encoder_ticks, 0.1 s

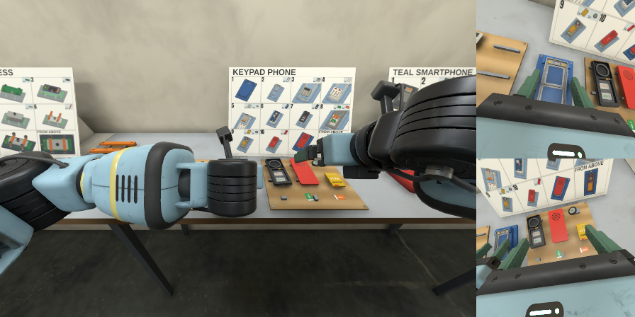R joints 116 42 -51 131 -128 108 67, 551 -194 114, 75 0 -67, 0 -100 0, 110. L joints 128 16 -86 113 -144 97 91, 594 6 38, 82 -1 -58, -1 -100 1, 59. Torso joints 209. Base. Head 0 35. Camera 263 0 316, 82 0 -58, 0 -100 0
3367,2530,1465,3536,586,3272,2809,110,3508,2232,1065,3329,410,3146,3084,59,209,0,0,2048,2048,2449

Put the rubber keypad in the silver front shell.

3367,2530,1464,3536,586,3273,2809,110,3513,2238,1071,3331,416,3146,3078,59,209,0,0,2048,2047,2450
